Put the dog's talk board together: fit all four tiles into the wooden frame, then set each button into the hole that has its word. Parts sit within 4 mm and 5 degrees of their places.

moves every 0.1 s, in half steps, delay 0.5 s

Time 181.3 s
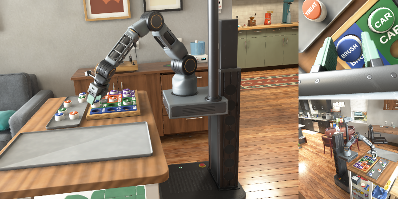C517 R421603598453585525547500588044e503509620

R498540501
R500532500
R500522500
R498516501500498500510
R498506501
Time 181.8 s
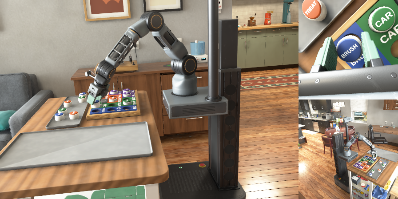C517 R421604598453585525547500588044e502510620

R500502500500500500500
hold
hold
hold
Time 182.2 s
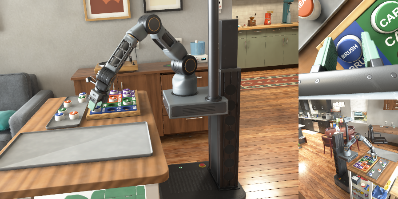C517 R421611598454585525547500588045e499513618

hold
hold
R500480500
R496462502
